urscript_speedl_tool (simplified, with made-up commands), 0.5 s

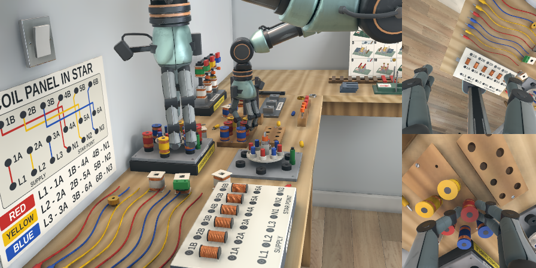R 110 440 1343, 0 100 0, 63 0 -78, 20, tips 0 -20 145, 12 19 147, -12 17 146. L -46 207 664, 0 100 0, -13 0 99, 126, tips 0 75 145, 12 -74 147, -12 -74 147. Base. Camera 1288, -2 32 95, 100 5 0

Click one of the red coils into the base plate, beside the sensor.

right: speedl(in_tool([0.016, 0.111, -0.084, -0.01, -0.01, -0.10]), a=5)
right: rq_move(244)
right: set_thumb([0.000, 0.007, -0.003])
right: set_index([0.000, -0.006, -0.002])
right: set_middle([0.000, -0.004, 0.000])
left: speedl(in_tool([0.000, 0.000, 0.000, 0.00, 0.00, 0.00]), a=5)
left: rq_move(0)
left: set_thumb([0.000, 0.000, 0.000])
left: set_index([0.000, 0.000, 0.000])
left: set_middle([0.000, 0.000, 0.000])
set_base([0.000, 0.000, 0.000])
